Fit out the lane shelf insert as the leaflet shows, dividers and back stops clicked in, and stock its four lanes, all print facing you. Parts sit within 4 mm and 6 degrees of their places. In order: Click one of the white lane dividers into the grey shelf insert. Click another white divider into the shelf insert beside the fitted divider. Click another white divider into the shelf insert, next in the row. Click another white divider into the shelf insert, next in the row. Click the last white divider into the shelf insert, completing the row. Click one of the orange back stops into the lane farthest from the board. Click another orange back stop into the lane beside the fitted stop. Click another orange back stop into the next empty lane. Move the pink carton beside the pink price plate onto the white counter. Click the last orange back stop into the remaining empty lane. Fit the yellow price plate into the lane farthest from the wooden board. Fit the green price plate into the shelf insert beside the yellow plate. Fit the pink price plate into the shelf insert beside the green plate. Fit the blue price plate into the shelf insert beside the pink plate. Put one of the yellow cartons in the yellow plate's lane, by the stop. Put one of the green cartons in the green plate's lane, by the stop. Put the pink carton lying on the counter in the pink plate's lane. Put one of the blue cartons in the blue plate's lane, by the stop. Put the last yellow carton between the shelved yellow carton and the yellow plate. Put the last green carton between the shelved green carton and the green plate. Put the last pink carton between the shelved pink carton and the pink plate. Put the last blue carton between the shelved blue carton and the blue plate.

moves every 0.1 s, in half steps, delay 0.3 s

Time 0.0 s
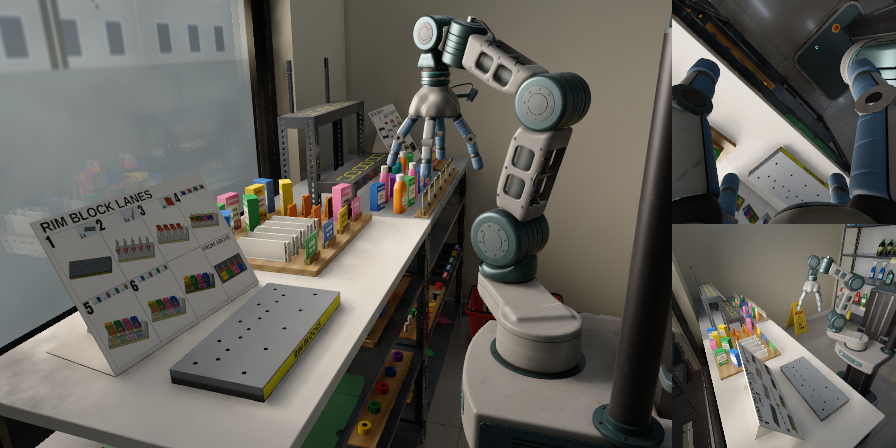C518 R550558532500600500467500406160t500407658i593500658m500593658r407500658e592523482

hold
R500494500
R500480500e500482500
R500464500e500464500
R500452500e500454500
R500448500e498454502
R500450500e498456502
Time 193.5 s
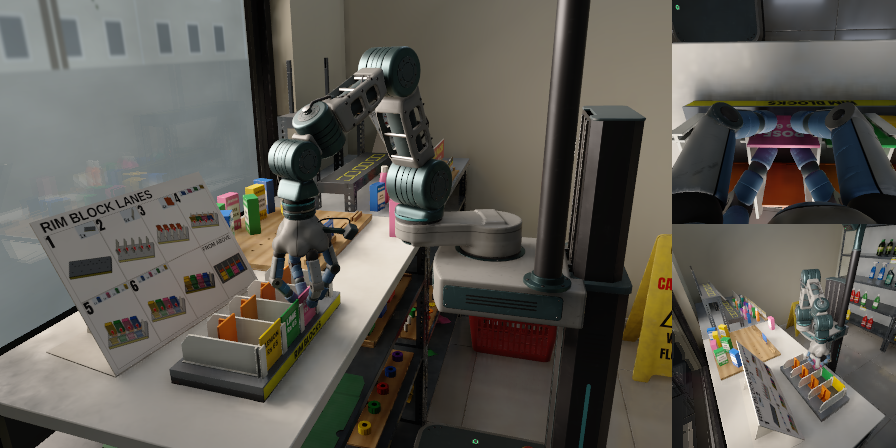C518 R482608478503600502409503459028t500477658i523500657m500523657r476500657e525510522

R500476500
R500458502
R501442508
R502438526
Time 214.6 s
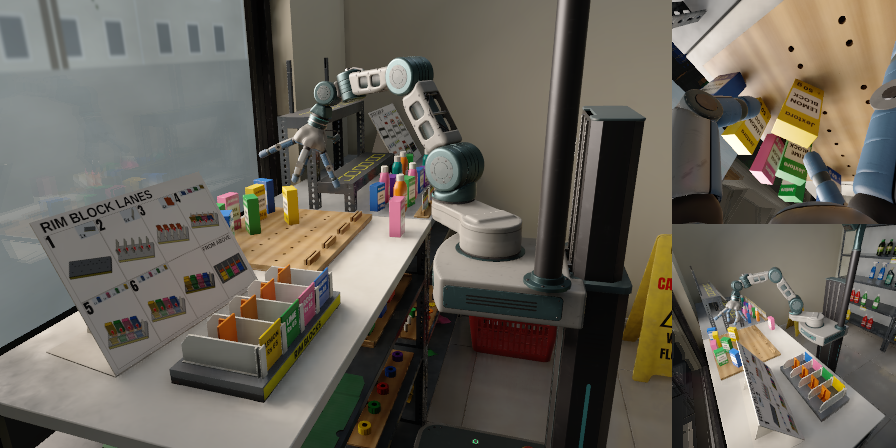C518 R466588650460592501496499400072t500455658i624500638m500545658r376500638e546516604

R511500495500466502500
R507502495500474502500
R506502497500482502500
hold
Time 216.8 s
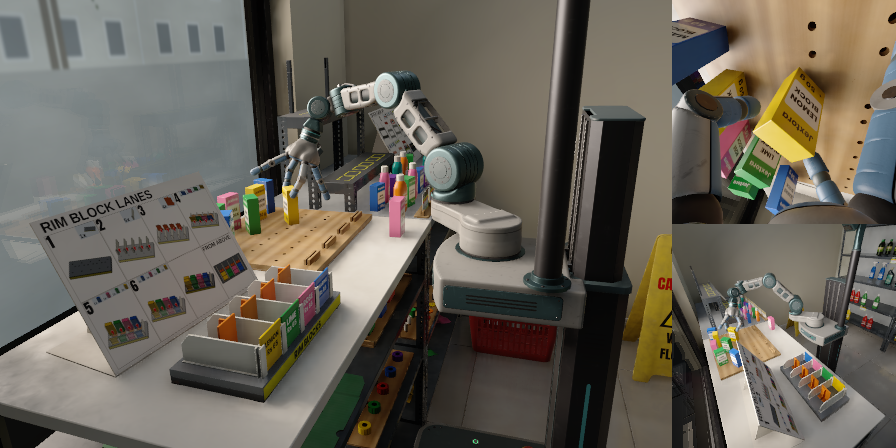C518 R459599645460591486533500406072t500455658i624500638m500545658r376500638e539525613

Rt500501500i500500499m500498500
Rt500513496i497500503m500482494r502500502
Rt500524490i496500504m500465484r505500505
Rt500527488i493500505m500460479r507500506
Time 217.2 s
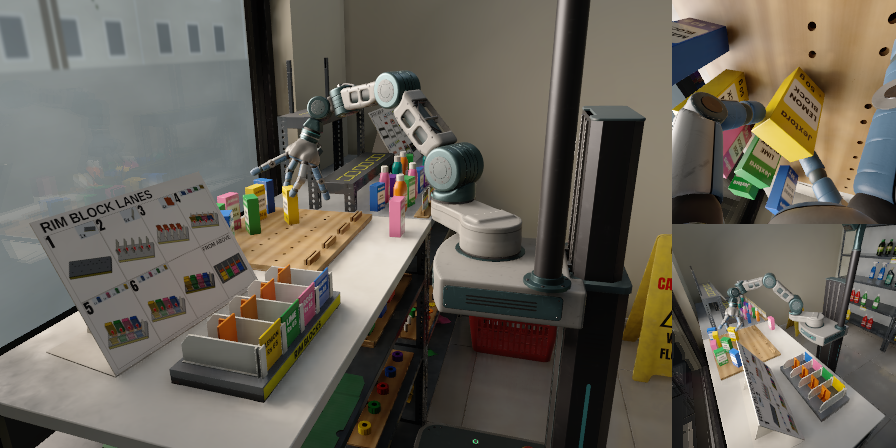C518 R459599645460591486533500406058t500461657i623500639m500538657r376500638e539525613

Rt500523490i493500505m500463481r507500506
Rt500522491i493500505m500464482r507500505
Rt500521492i493500505m500466483r507500505
Ri493500505m500466484r507500505
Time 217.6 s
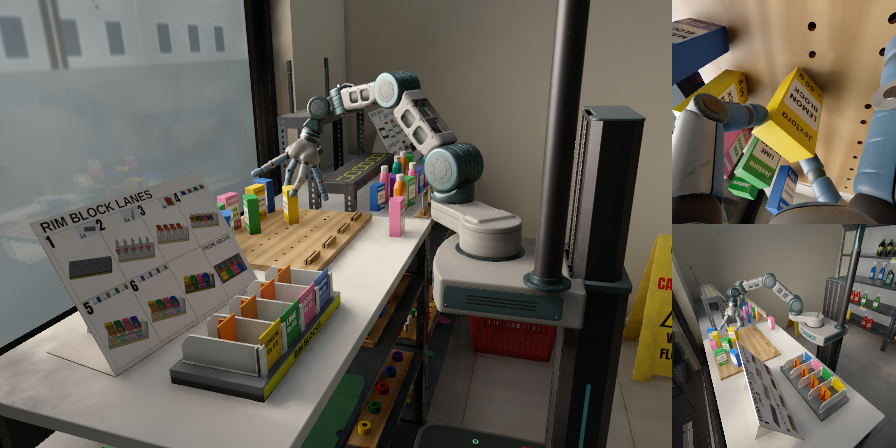C518 R459599645460591486533500406051t500465656i618500643m500535657r381500643e539525613

Rt500520492i493500505m500467484r507500505
Ri493500504r507500505
R500496500t500520493i493500504r504500502
R500484498i492500504m500468485r500500499
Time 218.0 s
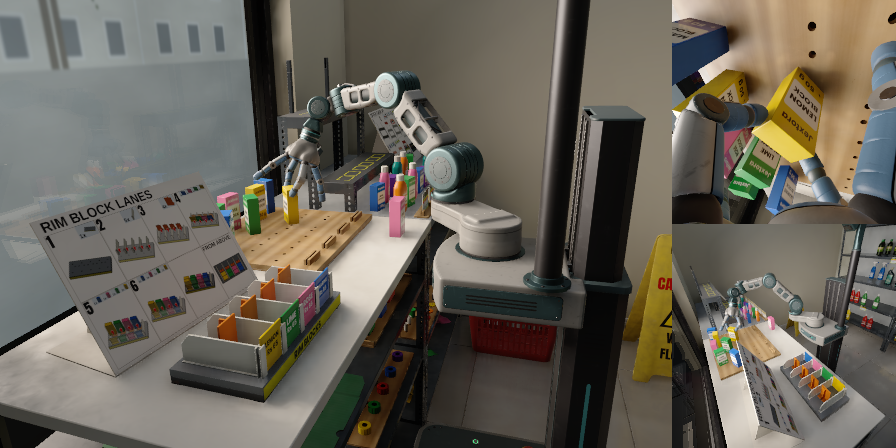C518 R459599645460591486533500406052t500465656i610500649m500536657r390500649e539525613

R501468494r497500498
R500452478t500519493i495500503r499500499
R498444458500502500500m500469486r504500502
R497446427500504500500t500518493m500470486r503500502
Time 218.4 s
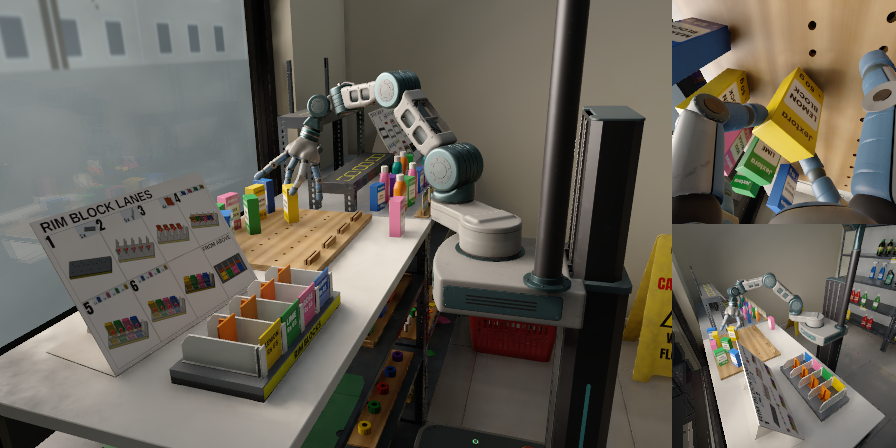C518 R459597644460591486533500406052t500465656i601500654m500536657r394500652e539525613

R497452407500506500500r504500502
R498458397500508500500m500470487
R498466393500508498500t500517494
R498474391500508498500r503500501e532470439
